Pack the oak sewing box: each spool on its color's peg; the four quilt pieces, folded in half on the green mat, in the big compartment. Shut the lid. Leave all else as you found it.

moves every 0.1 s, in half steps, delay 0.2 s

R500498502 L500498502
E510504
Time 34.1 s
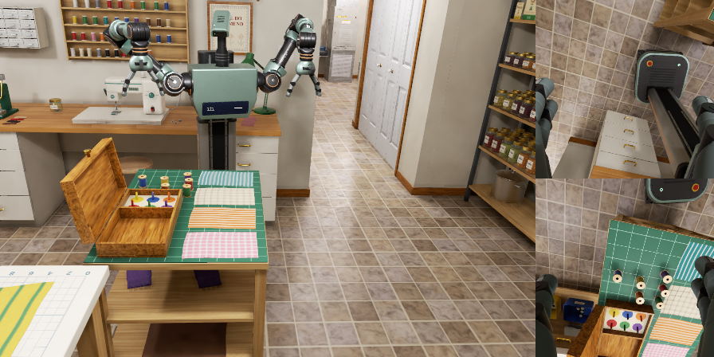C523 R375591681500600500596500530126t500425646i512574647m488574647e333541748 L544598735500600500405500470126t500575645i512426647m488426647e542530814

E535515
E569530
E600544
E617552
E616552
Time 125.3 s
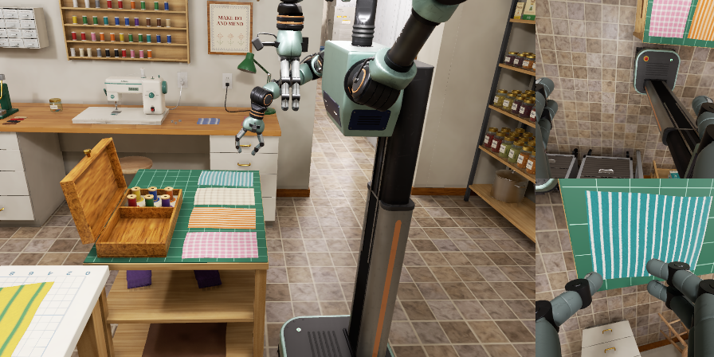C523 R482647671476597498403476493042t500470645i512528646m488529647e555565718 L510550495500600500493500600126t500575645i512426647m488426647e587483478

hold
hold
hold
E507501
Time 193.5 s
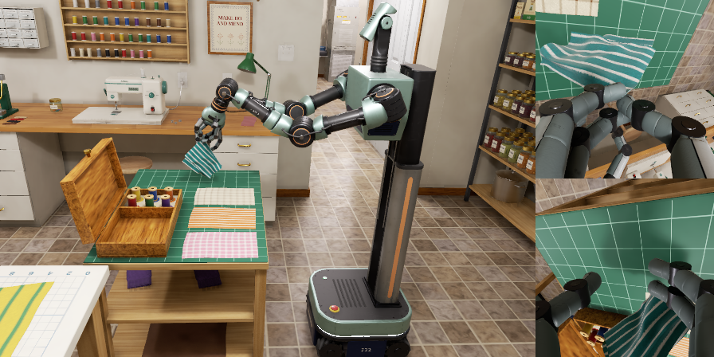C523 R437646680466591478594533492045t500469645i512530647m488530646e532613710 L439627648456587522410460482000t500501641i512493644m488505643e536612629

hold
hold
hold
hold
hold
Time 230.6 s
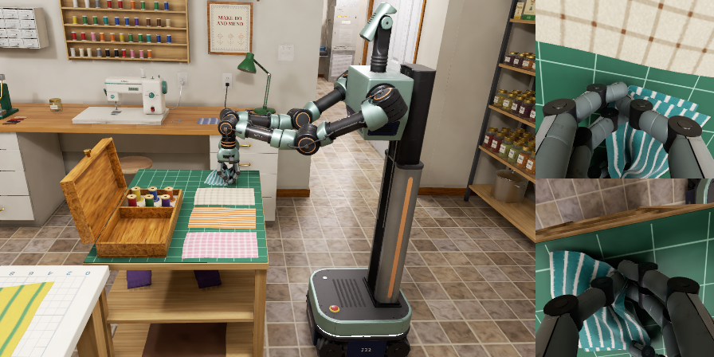C523 R462673679500600499600500491000t500492646i512502646m488503648e538620704 L464673652499600502402500481000t500500642i512495645m488505644e543621636

Rt500488501i500516502m500515500 Lt500520504i500486503
Rt500488502m500513501 Lt500522505i500488502m500482504
Rt500495501i500505501m500506501 Lt500509502i500496501m500488502
Rm500501500 Lt500501500
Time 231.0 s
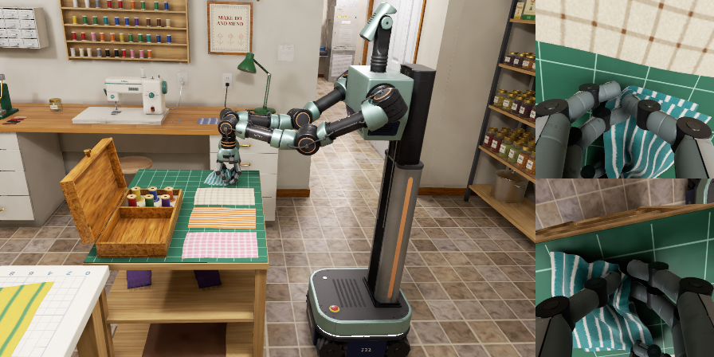C523 R462673679500600499600500491011t500485645i512513646m488513646e538620704 L464673652499600502402500481005t500512644i512486646m488494644e543621636

hold
hold
R504494502498500500500 L504494498502500500500t500499500
R504488502494500500500 L504488496504500500500
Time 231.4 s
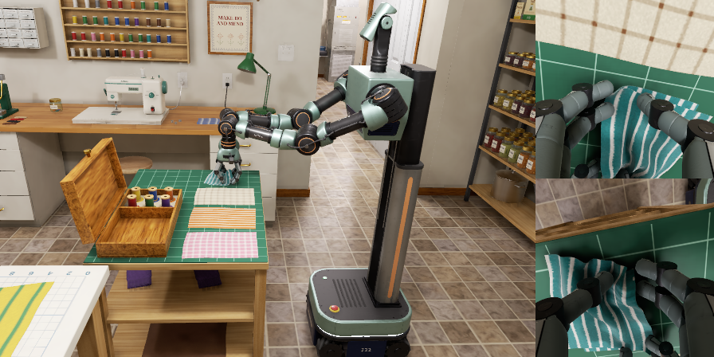C523 R462673680500600499600500491021t500480646i512519647m488518647e538620704 L464673652499600502402500481021t500520645i512481647m488483646e543621636

R502480506490500499500 L504480494508500500500
R502472508486500499500 L502472492514500501500
R504470508484500501500 L503468490516500501500
R504470508484500499500 L503470490516500501500
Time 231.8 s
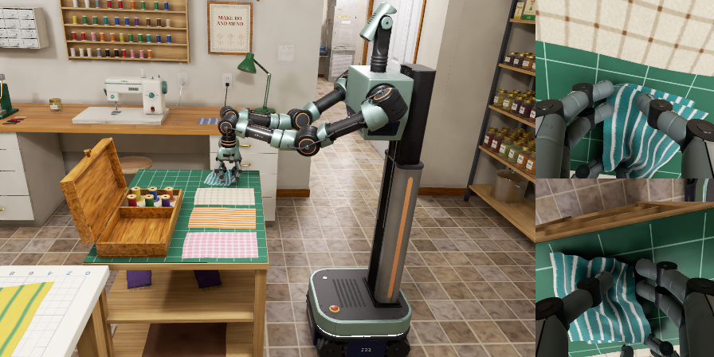C523 R462670680501600494600499491021t500480646i512519647m488518647e538621705 L464671651499600507402500481021t500519645i512481647m488482646e543622635

R504478506488500499500 L504478494512500501500
R502484506494500500500 L502486496508500500500
L502492498
R502494500498500500500
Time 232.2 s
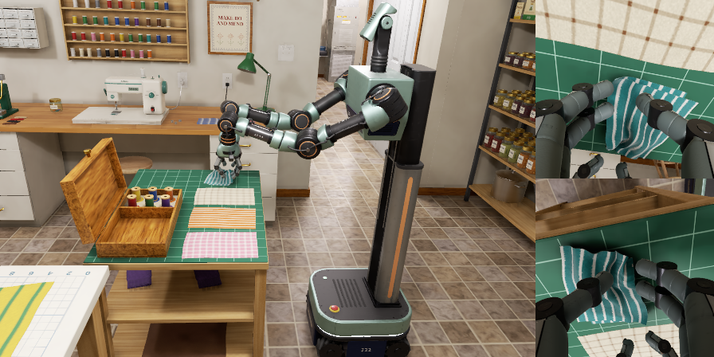C523 R462665681501599484600498491021t500480646i512519647m488518647e538623709 L464666650499599517402502481020t500519645i512481647m488482647e543624632

hold
hold
B501500500
B508499499
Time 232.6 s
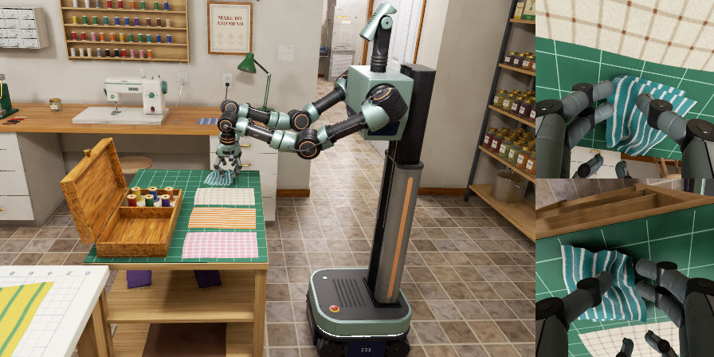C523 R462665681501598482600498491021t500480646i512519647m488518647e538623709 L464665649499598518402502481020t500519645i512481647m488482647e543624631

B521499497
B535498496
B541497495
R492506502 B538497495
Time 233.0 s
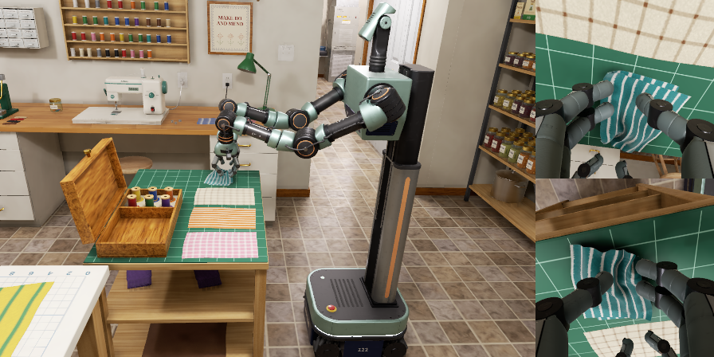C523 R458664682500598483600498491021t500480646i512519647m488518647e535623710 L460664650498598518402501482020t500519645i512481647m488482647e539623631

B528498496
B513499498
hold
hold
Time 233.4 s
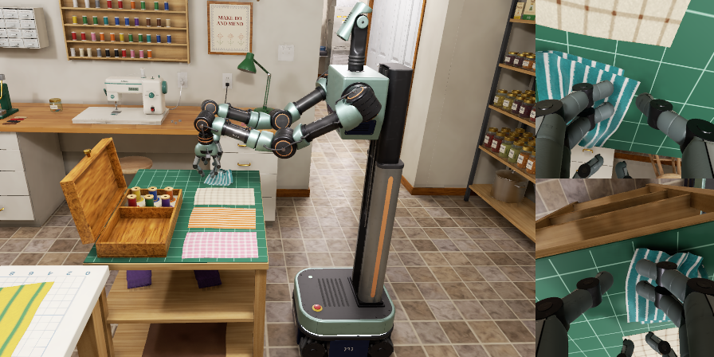C523 R440666685501598483599497490021t500480646i512519647m488518647e519623711 L442666653500598518402503483020t500519645i512481647m488482647e523624633

hold
hold
hold
hold
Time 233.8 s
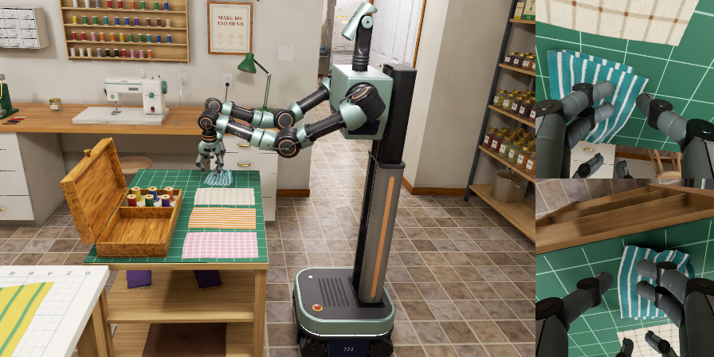C523 R444664685500598483599498490021t500480646i512519647m488518647e520623711 L445664653499598518401502483020t500519645i512481647m488482647e523624633

L506494500
hold
hold
hold
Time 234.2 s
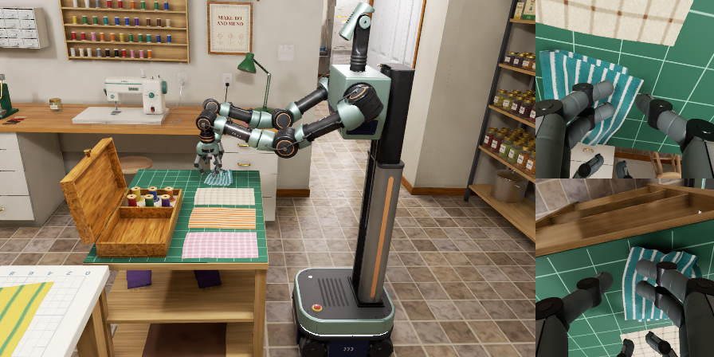C523 R443665685501598483599497490021t500480646i512519647m488518647e519623711 L444665653499598518402502483020t500519645i512481647m488482647e522624633

R502500500502502500500 L500500502498500500500
R504500498504504500500 L498500504496502500500
R506502494506508502500 L496502510494502502500
R508506492508510502500 L492504512492504502500
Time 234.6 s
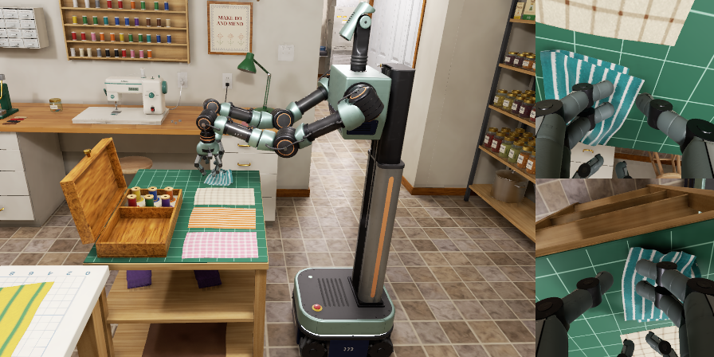C523 R443665685500599484599498489021t500480646i512519647m488518647e519623711 L444665653499599517401502483020t500519645i512481647m488482647e522624633

R510508492510512502500 L489508514490504502500
R508508492512512500500 L489508514490504502500
R506506494510510500500 L494506510492502502500
R504502496 L498502506494502502500
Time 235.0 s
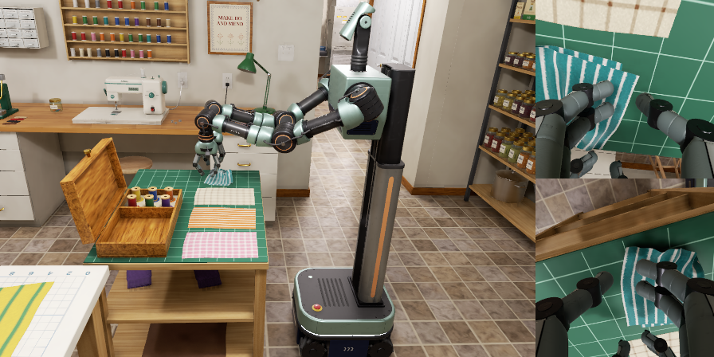C523 R444667684498599490598500481021t500480646i512519647m488518647e521624708 L441667655499599511401500485020t500519645i512481647m488482647e520620635

R504500498502502500500
R504498500
hold
hold
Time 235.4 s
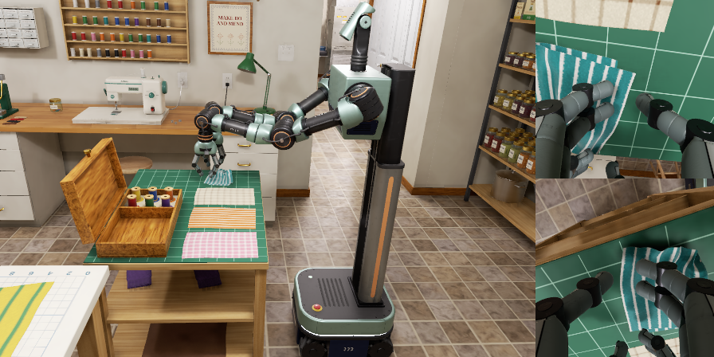C523 R444668683498600493597500478021t500480646i512519647m488518647e522624706 L440668657498600507401499487020t500519645i512481647m488482647e519617637

R502500500 L502500500
R502504500 L502504500498500500500
R502510500502502500500 L500508500496500500500
R500514500504502500500 L500512500494500498500
R500516500504500498500 L498516500
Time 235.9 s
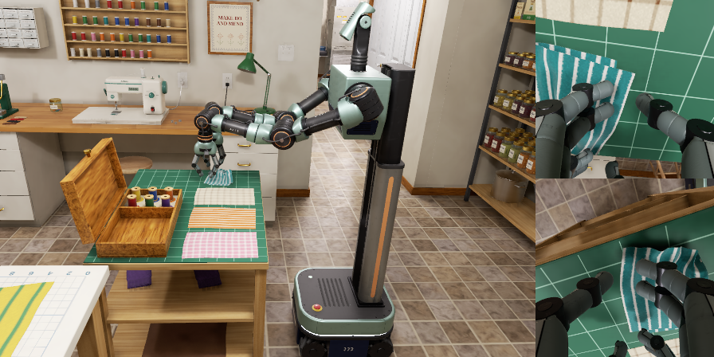C523 R444668683498600493597500478021t500480646i512519647m488518647e522624706 L440668656498600507401499487020t500519645i512481647m488482647e519617637

R500516502504500498500 L498516500496500500500
R500512502 L500512500496498500500
R500506500502500500500 L504506500
L504500500498500500500
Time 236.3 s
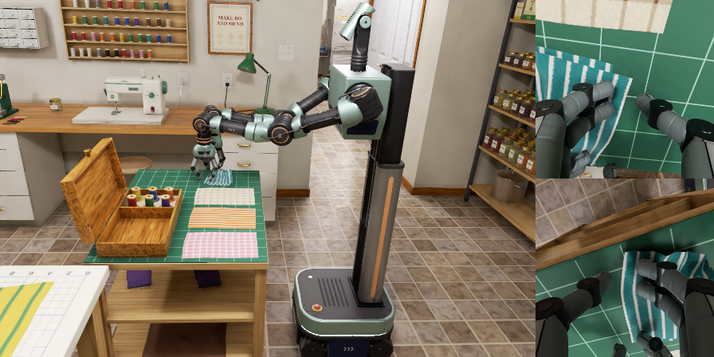C523 R444672683499600496597500477021t500480646i512519647m488518647e521623706 L439672656500600503401500487020t500519645i512481647m488482647e517613637

hold
hold
hold
R504500500 L506498498
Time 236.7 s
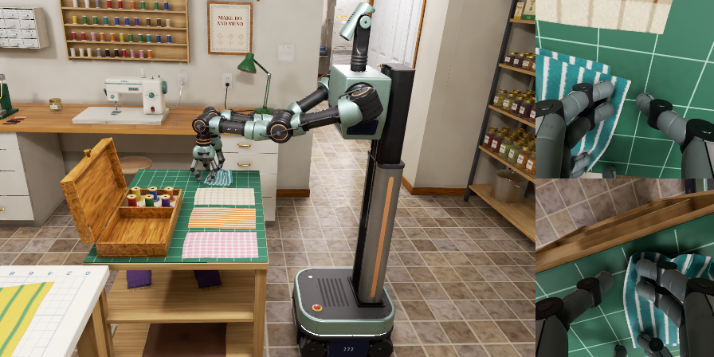C523 R443673683499600497597500477021t500480646i512519647m488518647e520622706 L439673657500600501401500486020t500519645i512481647m488482647e516610637

R504504500 L506502498
R504506500 L506506500
R504506502 L504506500
R502506502 L504506500
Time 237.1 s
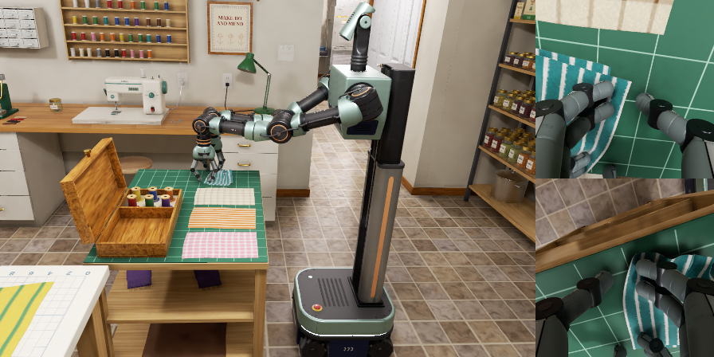C523 R443674683499600497597500477021t500480646i512518647m488518647e521622706 L439674656500600501401500486020t500519645i512482647m488482647e517611637

R502508502 L504508498
Rt500501499
hold
hold
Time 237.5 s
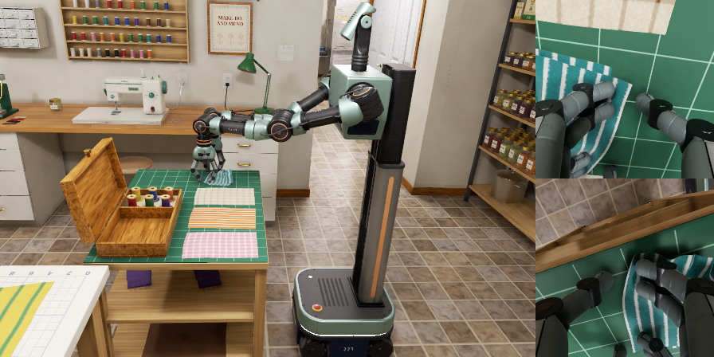C523 R444674683499600497597500477021t500480645i512518646m488518647e520622706 L439674657500600501401500486020t500519645i512482646m488483646e516610637

R500508502t500501500 Lm500499501
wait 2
Rt500501500i500499501m500498500 Lt500497500i500501501m500502501
Rt500504500i500496500m500495500 Lt500495500i500504500m500505500
Lt500495500
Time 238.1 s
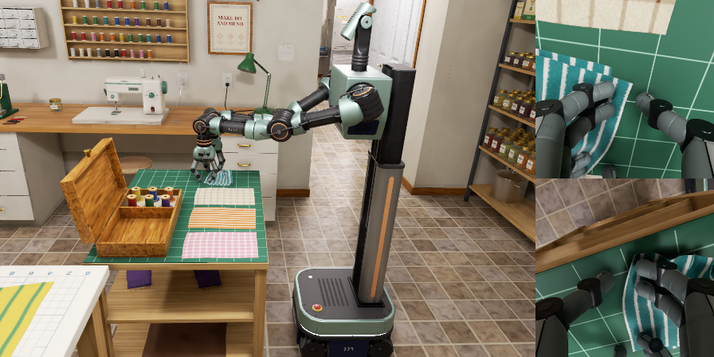C523 R444674683499600497597500477019t500481645i512518646m488518646e520621706 L439674657500600501401500486020t500519645i512482646m488483646e516609637

Rt500504500m500495500 Lt500495500i500505500m500506500
Rt500504501i500496501m500494500 Lt500495500m500505500
Rt500504500i500496500m500499499 Lt500495500i500504500m500501500
Rt500505500i500495500m500500499 Lt500495500i500505500
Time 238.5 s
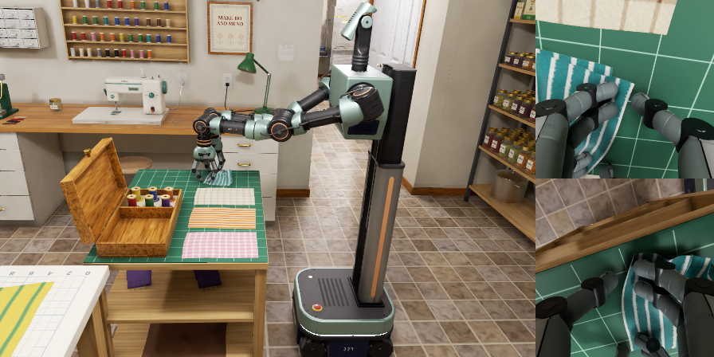C523 R444674683500600497597500477014t500485645i512516646m488516647e520622706 L439674657500600501401500486012t500515646i512486646m488486647e516609637

R498510502t500505500i500499500 Lt500495500
Rt500505500 Lt500495500i500505500
Rt500505500 Lt500494500i500505500
Rt500505500i500499500 Lt500494499i500505500
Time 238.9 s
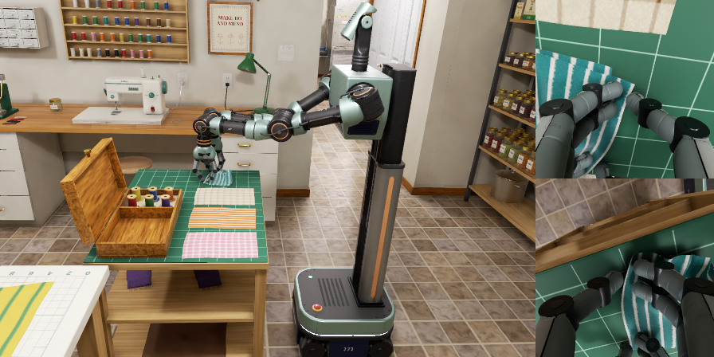C523 R444674683500600497597499477008t500491645i512516647m488515646e520621706 L439674657500600502401500486005t500510646i512490647m488485647e516609637

Rt500505500i500499500 L506508500t500494499i500505500
Rt500502499i500497499m500499500 Li500505500
Rt500510495i500489497m500492498 Lt500494498i500503499m500504499
Rt500517490i500483495m500486495 Lt500487494i500509496m500510497
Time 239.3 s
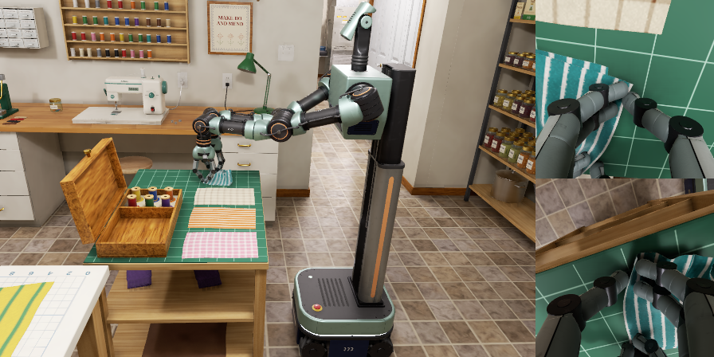C523 R443674683500600497597500477005t500495646i512519647m488516646e520621706 L438674656499600501401499486000t500506646i512495647m488486647e516610637

Rt500517489i500482494m500485494 Lt500480489i500514492m500515494
Rt500514491 Lt500479487i500516491m500515493
Rm500488495
Ri500486495 Lt500484490m500511495
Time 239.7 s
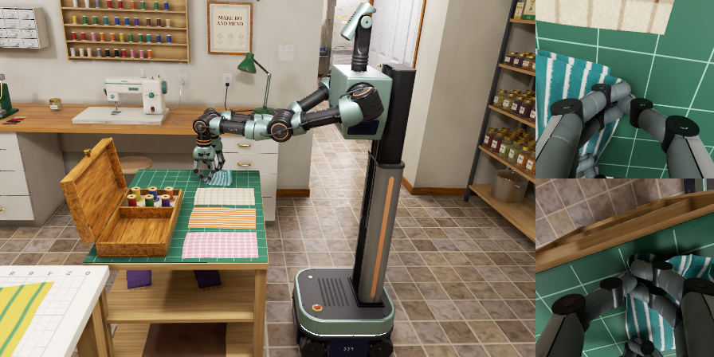C523 R444674683500600497597499477000t500503642i512513645m488511645e520622706 L439674657500600501401500486000t500500644i512498646m488493645e516610637

Li500514493
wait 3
R500502504 L502500498
R500498504500500502500 L502496498502500502500
R498490502498498504500 L502490498
R500482502498496504500 L504482498504500504500
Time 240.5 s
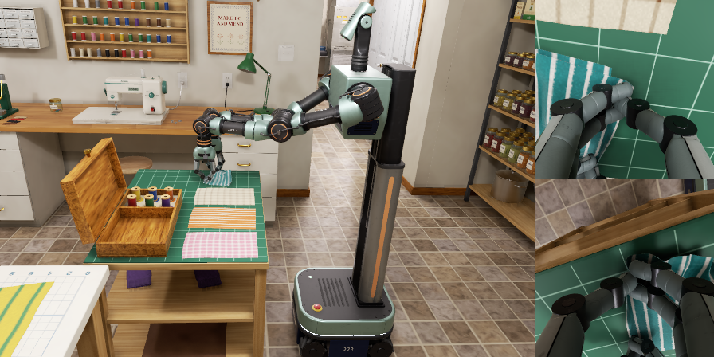C523 R444675683500600497597500477000t500503642i512512645m488510645e520622706 L439674657500600501401500486000t500498643i512499645m488494644e516610637

R500474500498494504500 L506472498504500504500
R502470498498494506500 L508470498504500504500
R500468498498494506500 L506468500504500504500
R498470500498494506500 L506470500504500504500t500490493i500511495m500509497
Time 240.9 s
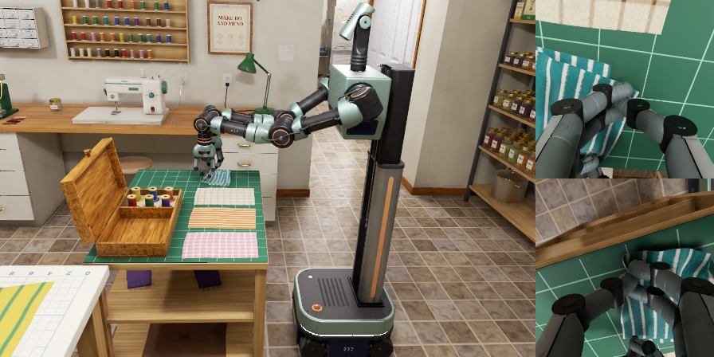C523 R443671683497600495598502480000t500503642i512512645m488509644e521623706 L439671656497600504401498486000t500498643i512499645m488494644e519615637

R498470500496494504500 L504470498504498506500t500495496i500507497m500505499
R500472500496494504500 L504472498504498504500t500500498i500502499m500501500
R498472500498494504500 L504474498504500504500t500504500i500498500m500496501
R500476500498496504500 L504476498504500504500i500498501
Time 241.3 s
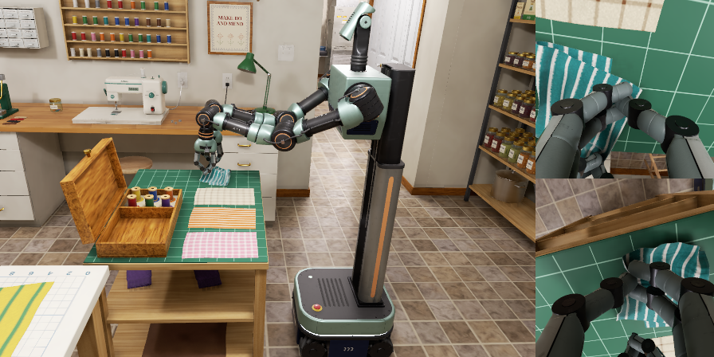C523 R442665682494600493599505484000t500503642i512511645m488509644e522623706 L439665656493600507401495485000t500500643i512499645m488494645e521619637

R500482500 L504484498
R502488500498498502500 L502488500t500502501i500498501
Lt500502500
hold
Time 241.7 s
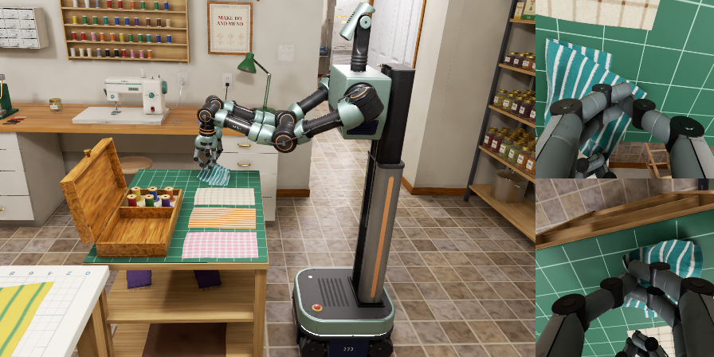C523 R441661682492599491599507487000t500503642i512511645m488509644e521623706 L439661656492599509401493485000t500503643i512498646m488491646e521620637

Lt500502500i500497501m500501500
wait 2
R502500500 L504500500t500503501i500496501m500499500
R502504500 L504502502t500510502i500489502m500495501
R504510502498500498500 L504504502t500518502i500481503m500490501
R506518502496500496500 L504508504500500498500t500519501i500481501m500489500
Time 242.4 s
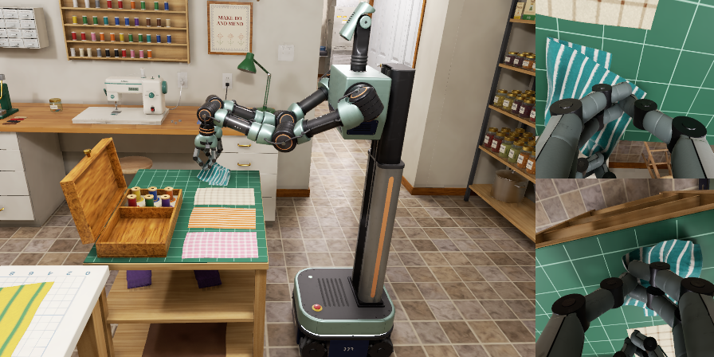C523 R441661682491599491599507487000t500503642i512511645m488509644e521623706 L439660656492599509401493485000t500504643i512498645m488491646e521620637

R506522502494500494500 L504510506498500496500t500512500m500492500
R506524502494500494500 L504512506498500496500t500505500i500494499
R506524504494500494500 L504512506498500496500
R506524502494498496500 L504512506498500496500i500501500
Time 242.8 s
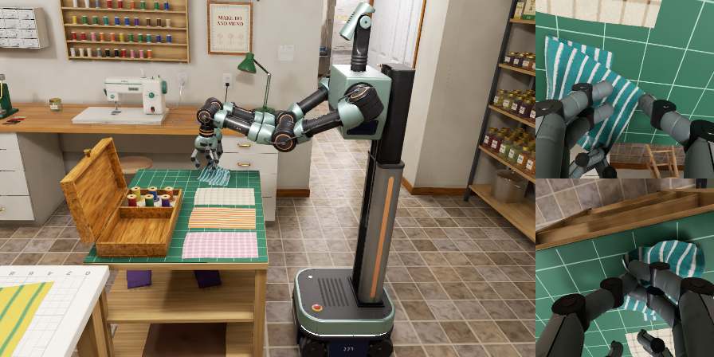C523 R442664682494599489599504487000t500503642i512511645m488509644e521624707 L439662657493599508401495485026t500523645i512479647m488481646e521619638

R506522502494498496500 L504510504500500496500t500499500i500501500
R506520502496500496500 L504510504500500496500t500499501
R504512500496500496500 L502506502
R502506500 L502502502
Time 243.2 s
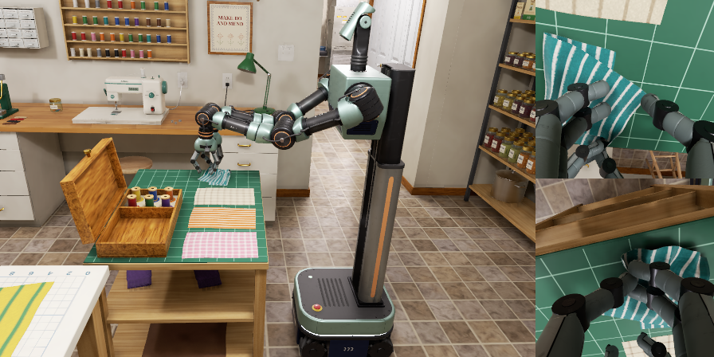C523 R442670683498599485599500488000t500503642i512511645m488509644e521624710 L440665658497600508401498485029t500524645i512478647m488479646e520617638

L504500500t500499500i500501500
hold
R504498500 Lt500499500
hold
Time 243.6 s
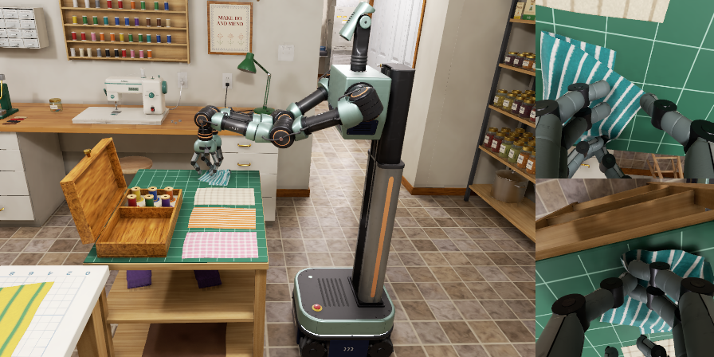C523 R442672683500599483599498488000t500503642i512511645m488509644e520624711 L439667659497600507401499485028t500523646i512478647m488479646e519616638

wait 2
L502500502
L502504504
L500512508502502498500
L500518512504504498500
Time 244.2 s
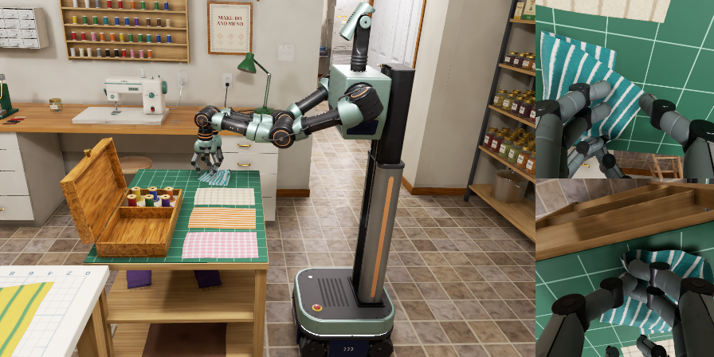C523 R443672683500599483599498488000t500503642i512511645m488509644e520624711 L439667659497600507401499485026t500522646i512479647m488479646e519616638

L498520512506504498500
L498518512506504498500
L500512508
L502506504502500500500
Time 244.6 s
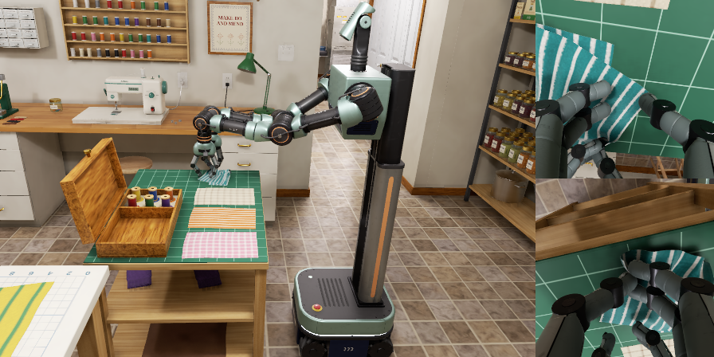C523 R443672683500599483599498488000t500503642i512511645m488509644e520624711 L439671661499600510401500487026t500522646i512479647m488479646e517612637

L504502500
hold
L506498498
hold
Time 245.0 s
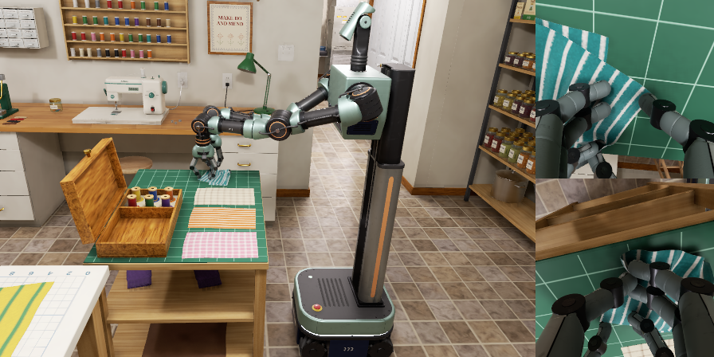C523 R443672683500599483599498488000t500503642i512511645m488509644e520624711 L438673662500599512401501488026t500522646i512479647m488479646e515608636

hold
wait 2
L508496500
hold
hold
